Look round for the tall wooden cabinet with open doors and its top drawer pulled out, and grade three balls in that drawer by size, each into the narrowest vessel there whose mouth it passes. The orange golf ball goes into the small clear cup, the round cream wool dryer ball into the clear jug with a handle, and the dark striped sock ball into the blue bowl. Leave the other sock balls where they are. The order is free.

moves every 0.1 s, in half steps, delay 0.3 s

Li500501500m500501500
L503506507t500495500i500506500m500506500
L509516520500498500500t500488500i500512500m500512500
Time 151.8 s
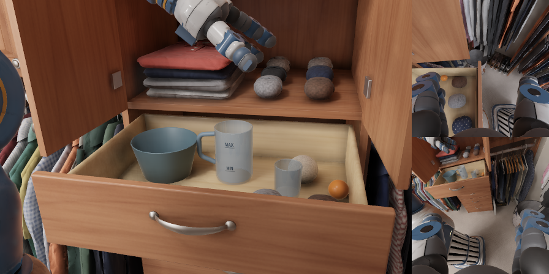C522 R532528250512548587593525473115t500428616i515570617m485570617e461459211 L519525381576561476475494403115t500572616i515429617m485429617e440442349

L515528535500492504500t500488500i500512500m500512500
L519536546499484507500t500489499i500511499m500511499
L524538551499476509500t500494500i500503500m500503500
L524540551498472512500t500493501i500505501m500505501
L522542552499468513500t500498500i500502500m500502500
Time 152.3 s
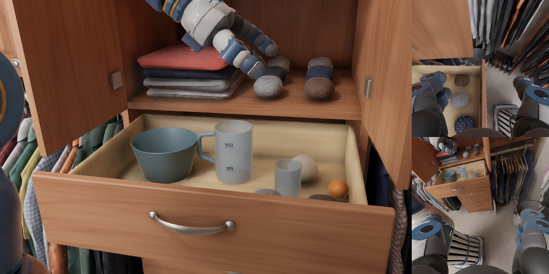C522 R532528250512548587593525473115t500428616i515570617m485570617e461459211 L522530388575563481481493402095t500560616i515442618m485442618e446443355

L523544553499466513500t500496500i500503500m500503500
L523542555499468513500t500487500i500511500m500511500
L525542554497468514500t500500499i500499500m500499500
L524542553497468514500t500491500i500508500m500508500
L524542553499468513500t500505499i500497499m500497499
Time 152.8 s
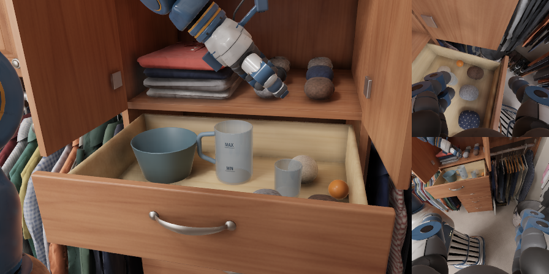C522 R532528250512548587593525473115t500428616i515570617m485570617e461459211 L529542403569572501511491401083t500553617i515447618m485447618e455447363

L523542553499468513500
L524542553499466513500
L524542553499466513500
L524544553499468513500i500499500m500499500
L524544553499468513500
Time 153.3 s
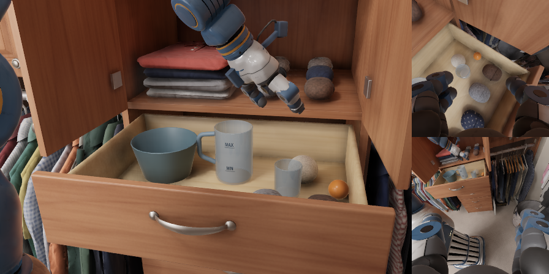C522 R532528250512548587593525473115t500428616i515570617m485570617e461459211 L536555418556581519542492410082t500553616i515448617m485448617e467454371

L525546550499468513500
L524544546498472512500
L523544544499476509500
L522546543500482506500
L520546537
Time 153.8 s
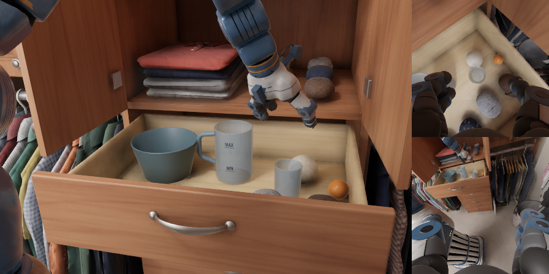C522 R533528250512548587593525473115t500428616i515570617m485570617e461459211 L543567432538587531567498426084t500554616i515447617m485447617e490465370

R498498501 L515540531
L510534519500500500500
L507522510
L504510505
hold
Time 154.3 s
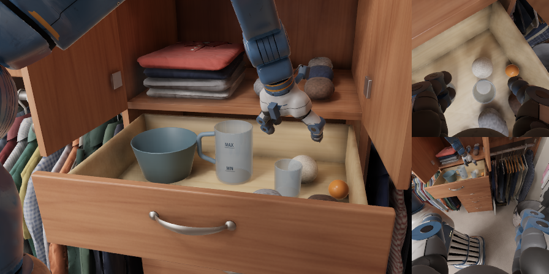C522 R532528250512549587593525473115t500428616i515570617m485570617e461459211 L548579441532588534573500431084t500554616i515447617m485447617e502479373

hold
hold
hold
L502514499
L504532498
L506544500
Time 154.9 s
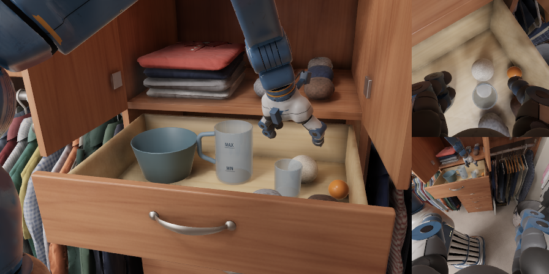C522 R532528250512548587593525473115t500428616i515570617m485570617e461459211 L549580442532588534573500431084t500554616i515447617m485447617e502481374

L510550502500498500500
L511552506
L513548510
L514540512
L512534512t500497500i500503500m500503500
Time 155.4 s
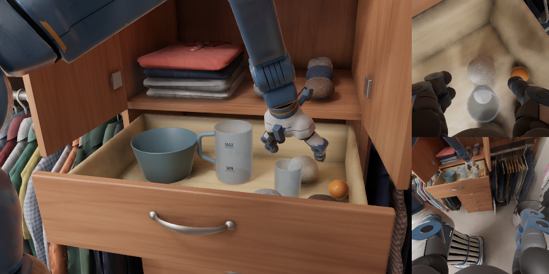C522 R532528250512548587593525473115t500428616i515570617m485570617e461459211 L551593442532588534573500432084t500554616i515447617m485447617e505489377

L509526511t500491500i500509500m500509500
L506518508t500487500i500512500m500512500
L502508504t500488500i500512500m500512500
L500502500t500499500i500501500m500501500
Lt500497500i500503500m500503500
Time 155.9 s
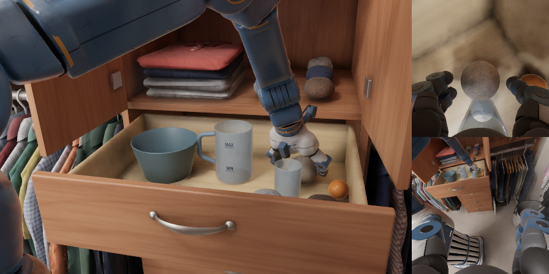C522 R532528250512549587593525473115t500428616i515570617m485570617e461459211 L554601445532588534573500432072t500548616i515453617m485453617e508499380

Lt500496500i500504500m500504500
hold
Lt500496500i500505500m500505500
Li500502500m500502500
L500496500t500495499i500504499m500504499
L500480500t500493499i500505499m500506499
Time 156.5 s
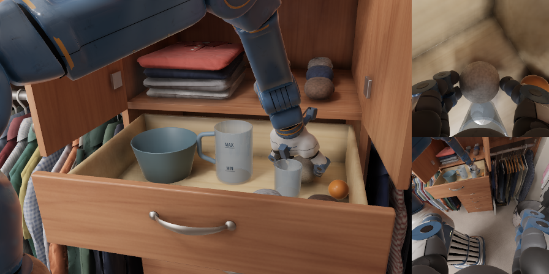C522 R532528250512548587593525473115t500428616i515570617m485570617e461459211 L554602445532588535573500432057t500540616i515461617m485461618e508499380

L498462501
L498446501t500494499i500505499
L500434500498498501500
L500420500498494501500i500503500
L498410501496492502500t500498500
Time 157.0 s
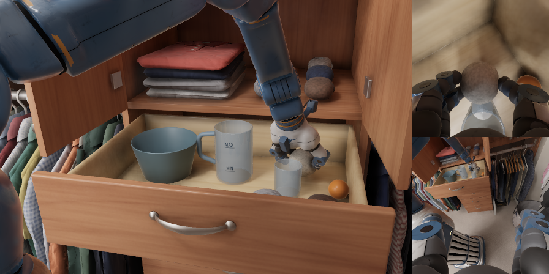C522 R532528250512548587593525473115t500428616i515570617m485570617e461459211 L554594445532588535573500432049t500536616i515464617m485464617e507494377

L490406502497490503500t500499500i500502500m500502500
L479406502497490503500i500501500
L455418506496490502500t500499500m500501500
L430436510496488502500t500499500
L414464512497488503500
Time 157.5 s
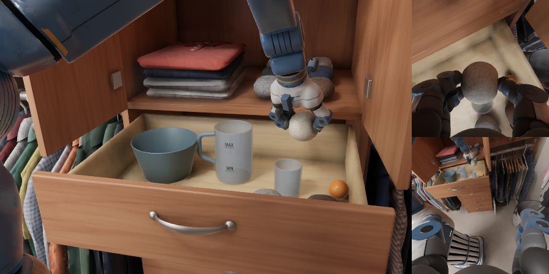C522 R533528250512548587593525473115t500428616i515570617m485570617e461459211 L552570446528590535578500438049t500536616i515464617m485464617e506481368

L408486513497490503500t500499500
L413496511496490502500i500501500
L421498509498490501500m500501500
L430500510499494503500
L439500509499496503500
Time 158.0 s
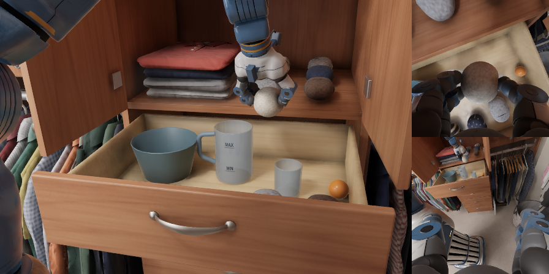C522 R532528250512548587593525473115t500428616i515570617m485570617e461459211 L530561448523591535584499446050t500537616i515464617m485464617e495469369

L450500506498496501500
L463500505
L477500503
L492500501
hold
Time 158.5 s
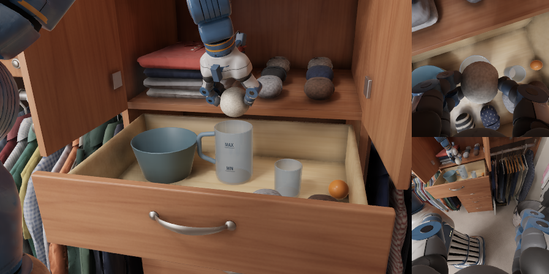C522 R532528250512548587593525473115t500428616i515570617m485570617e461459211 L515561450521592534586499450050t500537616i515464618m485464618e489465371

hold
hold
L498498501
hold
hold
L503510507
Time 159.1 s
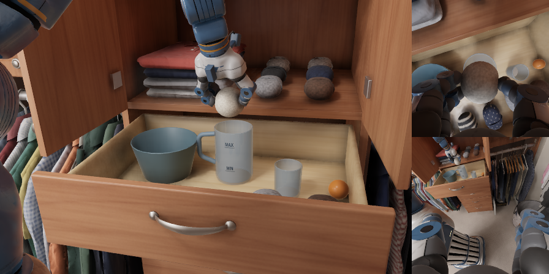C522 R532528250512548587593525473115t500428616i515570617m485570617e461459211 L514561451521592534586500450050t500537616i515464618m485464618e487464372

L508522514499500503500
L510532518497500503500
L507536517
L505534513498500501500
L503530507
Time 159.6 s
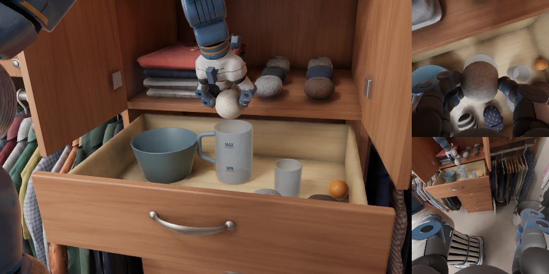C522 R532528250512548587593525473115t500428616i515570617m485570617e461459211 L515564453519592534586500450050t500537616i515464618m485464618e491469374

L501524502
L498516501t500499500i500501500m500501500
Lt500502500i500498500m500498500
L500502500t500507500i500493500m500494500
Lt500510500i500490500m500491500
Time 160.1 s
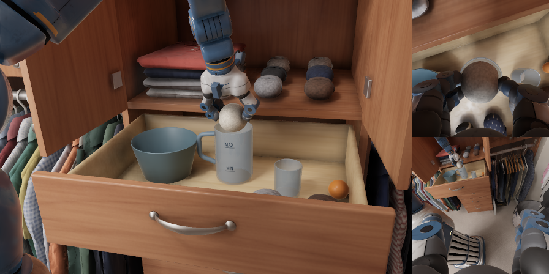C522 R532528250512548587593525473115t500428616i515570617m485570617e461459211 L516572455519593533587500450050t500537616i515464618m485464618e493474378

Lt500510500m500491500
hold
Lt500503500m500497500
hold
hold
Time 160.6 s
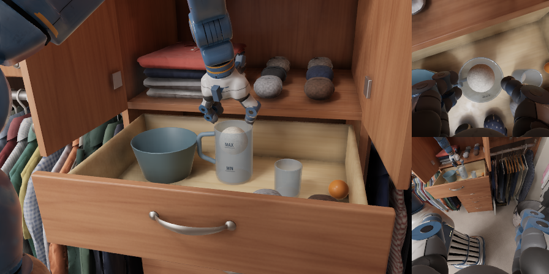C522 R532528250512548587593525473115t500428616i515570617m485570617e461459211 L516573455519593533587500450068t500546616i515456618m485456618e493474378

hold
L502482495t500496500i500505500m500505500
L506464489
L524462475500506500500
L541468463500512500500t500496500i500505500m500505500
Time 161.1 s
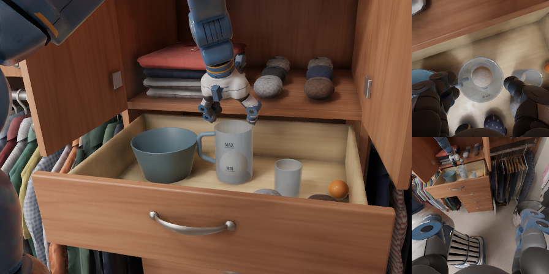C522 R532528250512549587593525473115t500428616i515570617m485570617e461459211 L516572455519593533587500450071t500548616i515454618m485454618e493473377

L548480460499522498500t500500499i500501500m500501500
L550490464501532497500t500497499i500502499m500503499
L547496467501536497500i500502500m500502500
L545498468501538497500t500498500
L545500468500538496500t500496500i500504500m500503500
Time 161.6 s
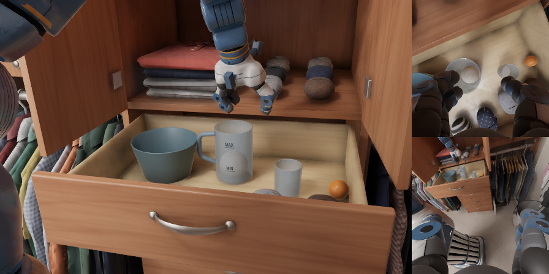C522 R533528250512548587593525473115t500428616i515570617m485570617e461459211 L527564446525592530577500436061t500543616i515459618m485460618e492468372

L545502468500536496500t500499500i500501500m500501500
L546504470501536497500t500496499i500503499m500503499
L547510472501536497500t500499500i500499500m500499500
L545518472500536496500i500499500m500499500
L542522476500536496500
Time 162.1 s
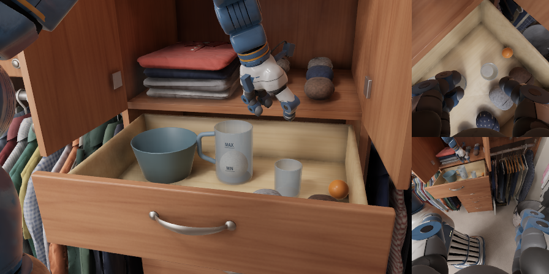C522 R532528250512548587593525473115t500428616i515570617m485570617e461459211 L539565437536591520550499413055t500540616i515462617m485462617e490467373

L542528480503536497500t500501500
L539534484503536497500
L536542487500536496500e520542522
L531544491500536496500
L527546493501534497500
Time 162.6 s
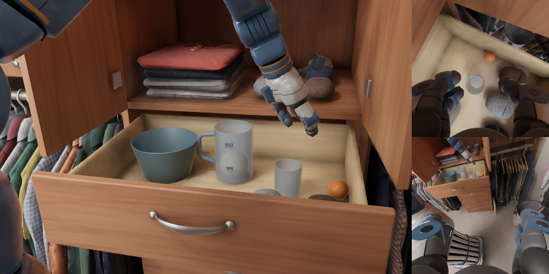C522 R532528250512548587593525473115t500428616i515570617m485570617e461459211 L551572431544590507517499402056t500540616i515462617m485462617e492474378

L524546496501528497500
L523540497501518497500
L516532497499510498500
L508520499500504500500
L504508498
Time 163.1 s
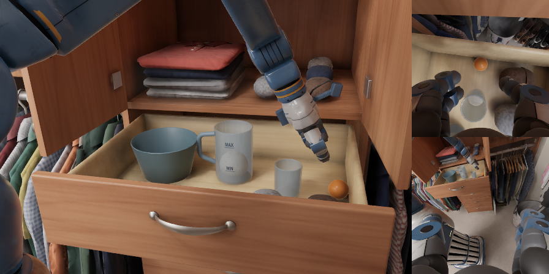C522 R532528250512549587593525473115t500428616i515570617m485570617e461459211 L559584429546589495489500401056t500540616i515462617m485461617e498487384

hold
hold
L500500500
L500504500
L504518500
L508536499
